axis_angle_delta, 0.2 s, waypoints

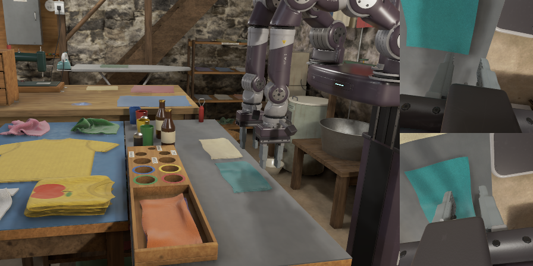R 374 -91 81, 0 0 -100, -100 -1 0, 37. L 371 100 81, 0 0 -100, -100 0 0, 37. Base. Camera 814 1108 486, -20 -94 -28, -98 20 3

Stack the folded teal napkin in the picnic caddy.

right position: -0.1 -0.2 0.0; rotation: 0.93 0.27 -0.24 0.2
left position: -0.1 -0.2 0.0
